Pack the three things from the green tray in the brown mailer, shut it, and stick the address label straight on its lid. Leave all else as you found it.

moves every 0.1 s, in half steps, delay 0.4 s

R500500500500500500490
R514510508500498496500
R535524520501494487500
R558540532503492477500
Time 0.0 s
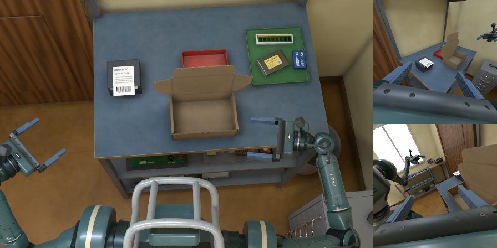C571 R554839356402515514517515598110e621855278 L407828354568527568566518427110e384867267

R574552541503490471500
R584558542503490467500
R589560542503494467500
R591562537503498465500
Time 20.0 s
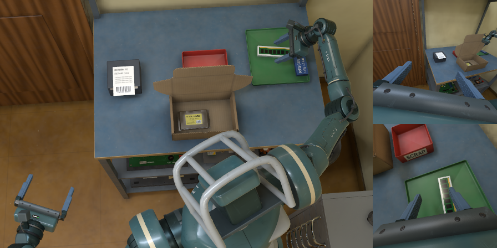C571 R592886453441581501502500600068e629843377 L410828319523527594594518472110e436867233

R471534534502506490500
R462552541500508489500
R468558537500508489493
R480552524
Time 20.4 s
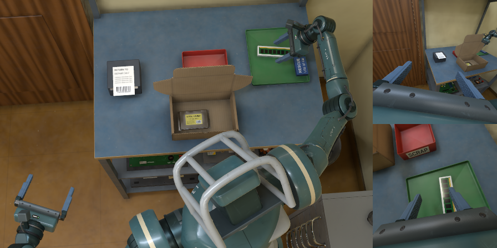C571 R592886453443582499499501600068e627842379 L410828319523527594594518472110e436867233

R493538512501502496500
R499520504501502498493
R500508500
R500502500500500500496
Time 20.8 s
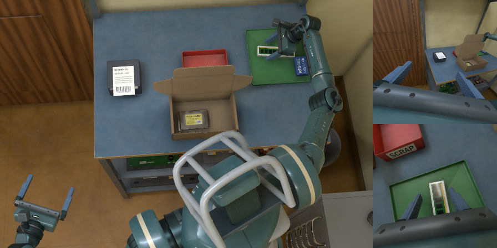C571 R585897461449586502504500600062e617844385 L410828319523527594594518472110e436867233

hold
hold
hold
R500500500500500500495
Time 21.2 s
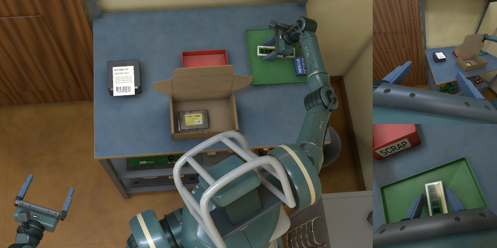C571 R584901462450587502505500600051e614845386 L410828319523527594594518472110e436867233

hold
R500500500500500500495
hold
R500500500500500500495
hold
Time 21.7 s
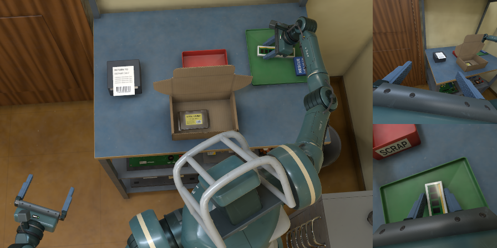C571 R584901462450586502505500600045e613845386 L410828319523527594594518472110e436867233

R501488498
R497468497
R493442491
R483416483499498502500
R477400471
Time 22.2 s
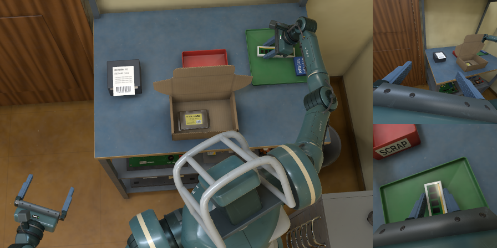C571 R584901462450587502505500600042e613845386 L410828319523527594594518472110e436867233

R469394464499496502500
R463398457501496503500e529488488
R460400456500496504500e521488491
R458404453499496504500
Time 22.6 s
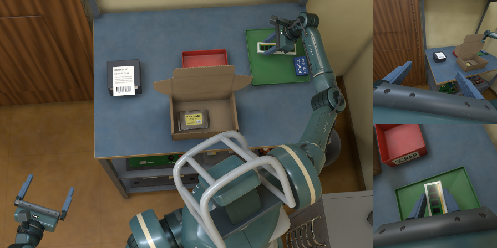C571 R582887459450586502504500600041e619843384 L410828319523527594594518472110e436867234

R457404452499494504500
R455406450
R454406447499496504500
R453410445
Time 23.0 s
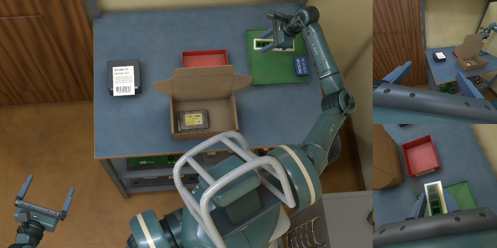C571 R574866450448586501502500600041e625839381 L410828319523527594594518472110e436867233

R452414442500498504500
R453418436
R450422430499502502500
R449432423499508502500e502472505
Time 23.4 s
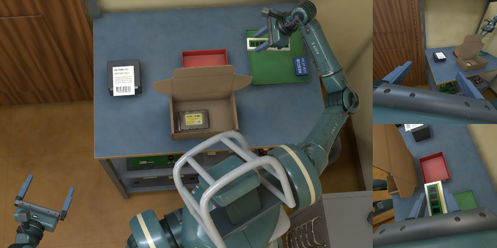C571 R565846440447585499499500600041e627835382 L410828319523527594594518472110e436867234

R447448416499512502500e508470501
R450468409499518504500e513482494
R452492405499522502500e509498495
R448520408499520502500e504506495
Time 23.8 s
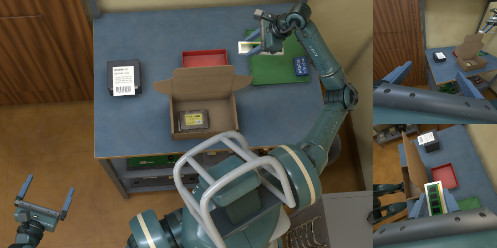C571 R554829426445584500500500600041e625831384 L410828319523527594594518472110e436867234

R444546419498514499500
R439568437
R437582453499496497500
R439590469499490497500
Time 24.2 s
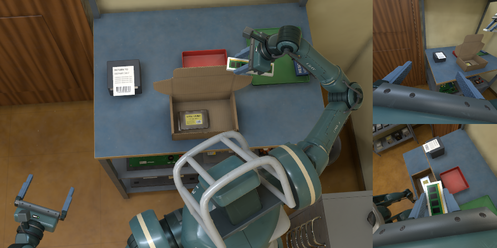C571 R544824407445583508514499599041e627827384 L410828319523527594594518472110e436867234

R440594482499484497500
R441598491499482497500
R441598496499480497500
R443598497500482496500
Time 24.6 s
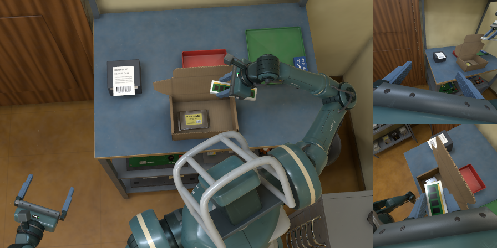C571 R531839395447584509516500599041e624832385 L410828319523527594594518472110e436867234

R441596496501482496500
R446586495501486498500
R454570497500492500500
R468546498500496500500
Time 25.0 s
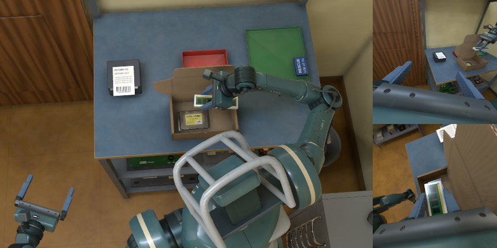C571 R519860393448586501502501600041e616843386 L410828319523527594594518472110e436867234

hold
hold
hold
R500500500
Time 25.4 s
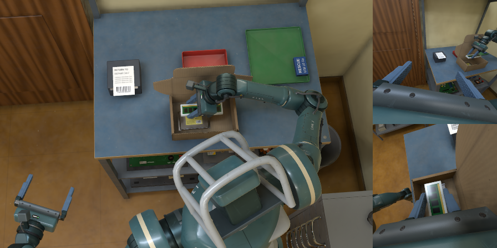C571 R508877392450586496494501600041e607851385 L410828319523527594594518472110e436867233

R500504500
R499520502
R500538504
R500560506
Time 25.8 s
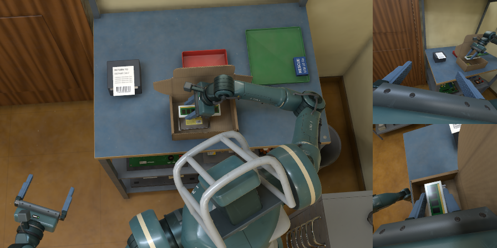C571 R507878392450586496493500600041e606853385 L410828319523527594594518472110e436867234

R500572506
R499568502
R500552500
R499536502
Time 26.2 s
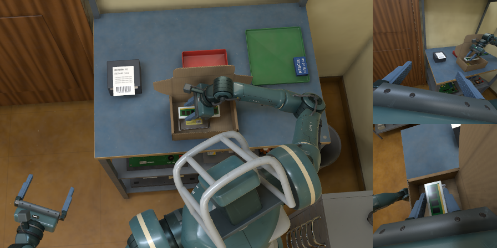C571 R507883393450587496493501600041e606854384 L410828319523527594594518472110e436867234

R500524500
R500512500
hold
hold
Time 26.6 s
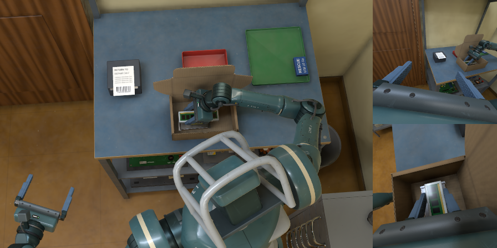C571 R507896393450587496493501600041e607858381 L410828319523527594594518472110e436867234

R500502500500500500515
hold
hold
hold
hold
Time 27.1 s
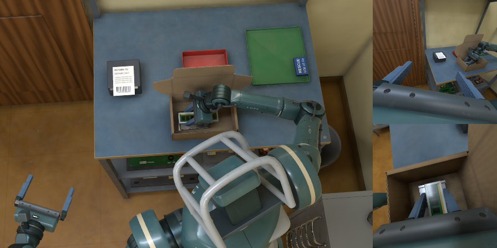C571 R507898393450587496493500600041e607859380 L410828319523527594594518472110e436867234

hold
R502488501 L496510511500498504460
R504462501 L491530529504492512460
R511432500500498500500 L486546546506488522460
R521410496501494498500 L484556556508484529460
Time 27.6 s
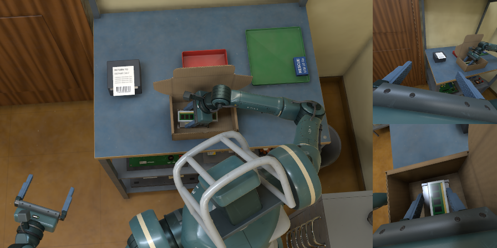C571 R507898393450587497493500600056e607859380 L410828319523527594594518472110e436867234

R535402493501488496500 L484554561508484533460
R549402492500484496500 L490546563507484535460
R559408492500482494500 L493536560509486536460
R569414489500480494500 L497528555509486536467
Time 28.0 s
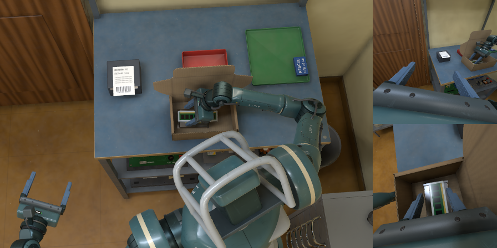C571 R508891393450587496493500600057e608857382 L408834325516526595594527477090e439870235

R576420487501478492500 L501520552510488534500
R585426487501476492500 L503512551512488535500
R589430493501476492539 L506506550511488537500
R592436500502476494500 L507500546511488537500
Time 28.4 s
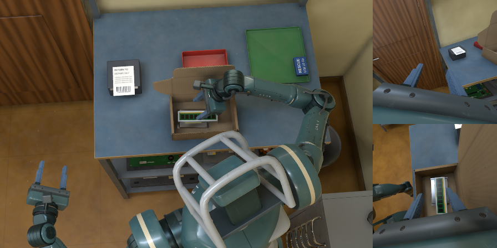C571 R518871392453588492483500599057e613847385 L406843337500522598586550489054e445877239

R594446514502478494500 L510492545512488535500
R596456530500482496500 L511488543512488535500
R593470548499486497500 L514482540512490535500
R586488565498492499500 L515478538512490535500
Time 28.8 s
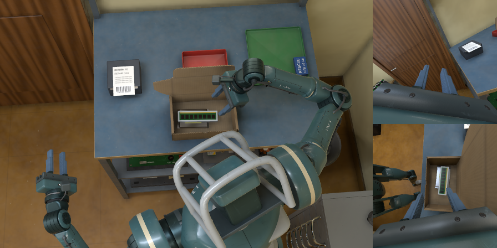C571 R535855389460590486467500595060e624837384 L407846348486512598571571501030e450882244

R575504577499498502500 L516476536513488533500
R564516588498502506500 L516472535513488533500
R558526592498506506500 L520470532513488533500
R554532591496508505500 L520466530514486534500
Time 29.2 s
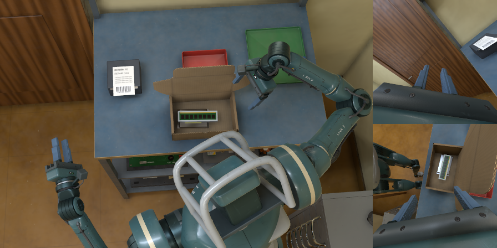C571 R554845395464591482455500589095e635829377 L409843358476499597549586513030e455886251

R555536589498510506500 L521464528514486534500
R559540584499512504500 L524462527514486534500
R567544579499516504500 L527460524515488532500
R573548570499518504500 L528460522515486532500
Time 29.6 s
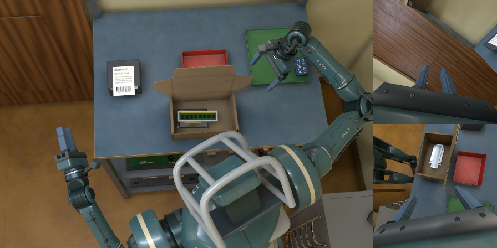C571 R569847412461590480455500590096e639827374 L413837365470483594526593525030e460889259

R579550562499520502500 L528460522515486532500
R583552551500520500500 L530460521515486532500
R587554541502522501500 L531460519517486533500
R589558531502524501500 L534462518517486533500
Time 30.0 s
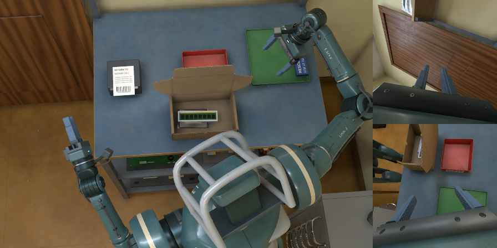C571 R581855429455588482463501593096e637829375 L418829370467465588500593536030e464891267

R587564526500524500500 L535462516518486531500
R582572522500522500500 L537464515518486531500
R562574518500518500500 L537468515518486531500
R534568512501512498500 L539470516518484531500
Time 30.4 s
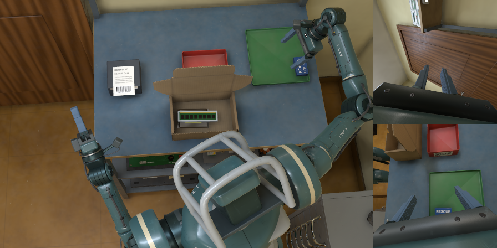C571 R599866440452587488477500597096e638830374 L424820375468448579474585545030e467892274

R510550506501506498500 L537474515518484531500
R502524501 L537478515518486531500
L538482513518486531500
R500498500 L535488514520486530500
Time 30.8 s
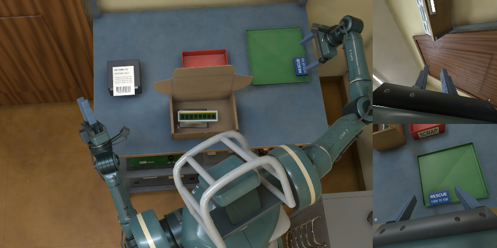C571 R615880445449586496492500600096e639832372 L431813378474432568451570551030e467892280

L529492514517488526500
L522498511513492520500
L515498506509494514500
hold
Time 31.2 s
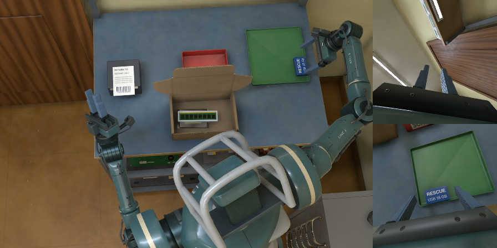C571 R617886446450587497495500600096e638834372 L439808381484419556431550553030e466890287

hold
hold
hold
hold
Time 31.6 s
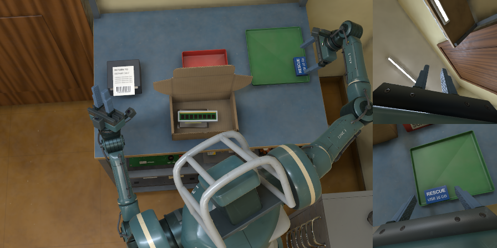C571 R617886446450587497495500600096e638834372 L445807383493411546421533552030e463889292

R491520501500498494500
R484542502500496489500
R481556503500494489500
R488556504501496492496
R493548501500498494500
R498534499
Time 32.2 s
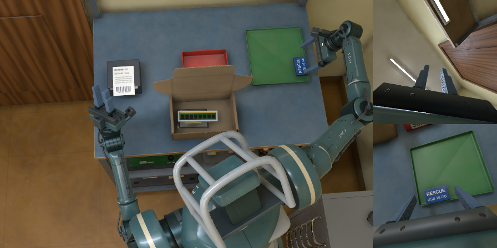C571 R616887446451587497495500600096e638835373 L445807383494411545421532552030e463889292

R500518500
hold
R500502500
hold
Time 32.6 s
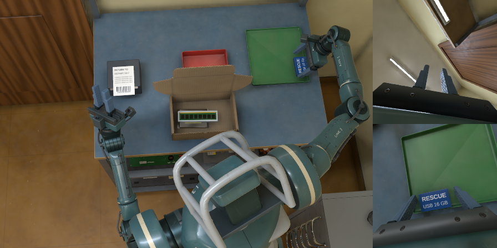C571 R613899446457590496492501600092e634839374 L445807383494411545421532552030e463889292

hold
hold
R500502500500500500495
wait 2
R500502500500500500495
hold
